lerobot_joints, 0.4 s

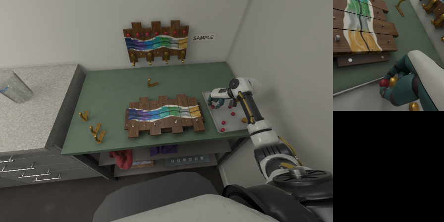R joints 16 36 83 60 -73 -45, 488 -396 41, 0 0 -100, 77 63 0, 6, tips 15 31 124, 16 60 126, 7 44 64, -10 41 57, -22 41 52. Torso joints 441. Base. Head -14 54. Camera 62 -24 685, 57 -14 -81, -24 -97 0
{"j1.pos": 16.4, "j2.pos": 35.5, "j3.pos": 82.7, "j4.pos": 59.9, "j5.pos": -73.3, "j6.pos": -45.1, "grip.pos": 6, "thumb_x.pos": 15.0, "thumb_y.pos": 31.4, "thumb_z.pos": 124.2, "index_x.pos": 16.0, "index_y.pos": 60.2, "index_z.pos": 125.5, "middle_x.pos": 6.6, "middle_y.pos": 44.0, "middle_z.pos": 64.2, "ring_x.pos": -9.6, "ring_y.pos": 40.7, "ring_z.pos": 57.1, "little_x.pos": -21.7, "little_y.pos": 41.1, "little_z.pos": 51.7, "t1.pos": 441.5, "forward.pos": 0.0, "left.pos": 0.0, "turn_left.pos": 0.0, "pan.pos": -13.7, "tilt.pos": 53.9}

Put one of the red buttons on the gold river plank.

{"j1.pos": 27.1, "j2.pos": 25.8, "j3.pos": 80.8, "j4.pos": 52.6, "j5.pos": -84.5, "j6.pos": -48.8, "grip.pos": 0, "thumb_x.pos": 16.1, "thumb_y.pos": 43.5, "thumb_z.pos": 120.5, "index_x.pos": 17.6, "index_y.pos": 49.2, "index_z.pos": 122.2, "middle_x.pos": 6.6, "middle_y.pos": 44.9, "middle_z.pos": 63.2, "ring_x.pos": -10.2, "ring_y.pos": 43.3, "ring_z.pos": 55.7, "little_x.pos": -21.7, "little_y.pos": 42.1, "little_z.pos": 50.5, "t1.pos": 441.5, "forward.pos": -0.1, "left.pos": 0.0, "turn_left.pos": 0.0, "pan.pos": -13.8, "tilt.pos": 53.9}
